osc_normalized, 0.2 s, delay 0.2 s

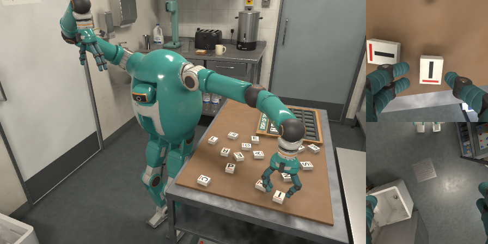R 369 -41 387, 0 0 -100, 0 100 0, 126, tips 0 -75 146, 12 74 147, -12 74 147. L 256 772 52, 1 -1 -100, -6 100 -1, 45, tips 0 32 146, 12 -31 146, -12 -30 147. Base. Camera 979 947 679, -68 -56 -47, -62 78 -2

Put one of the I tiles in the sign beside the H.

[0.000, 0.000, 0.000, 0.000, 0.000, 0.000, -1.00, 0.000, 0.000, 0.000, 0.000, 0.000, 0.000, 0.000, 0.000, 0.000, 0.002, 0.000, -0.018, 0.000, 0.000, 0.000, 0.56, 0.000, -0.026, 0.005, 0.000, 0.031, 0.004, 0.000, 0.031, 0.002, 0.000, 0.000, 0.000]
